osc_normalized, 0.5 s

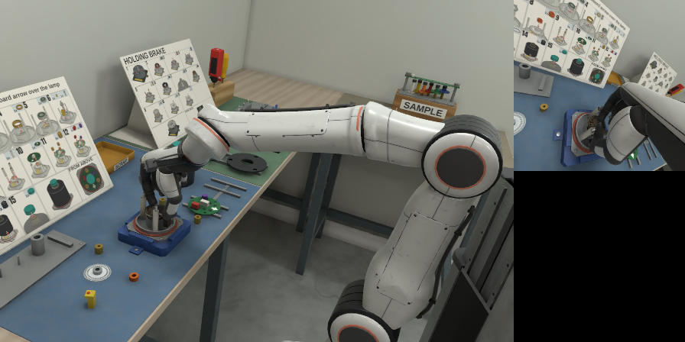R 483 -264 917, 4 -5 -100, 61 -79 6, 2, tips 24 48 154, 26 82 157, 9 62 97, -14 57 86, -30 57 78. Base. Camera 355 604 1489, -8 -89 -45, -99 2 14

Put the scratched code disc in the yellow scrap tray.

[0.002, -0.001, 0.059, 0.000, 0.000, 0.000, 1.00, -0.004, -0.006, 0.003, 0.000, 0.000, 0.000, 0.000, 0.003, -0.015, 0.004, 0.009, -0.008, -0.004, 0.004, -0.009, 0.000, 0.000, 0.000]
